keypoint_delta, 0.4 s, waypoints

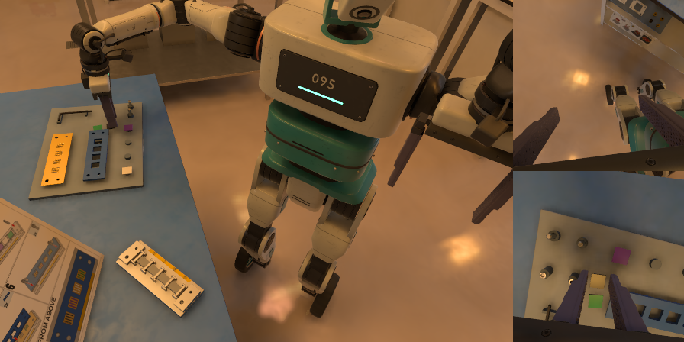R -390 707 830, 0 100 0, 32 0 -95, 34. L 329 430 357, 0 100 0, -86 0 51, 128. Base. Camera 745, 5 74 67, 100 -7 0

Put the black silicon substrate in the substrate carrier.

R501516500499500499499500499 L500500500 B500500500
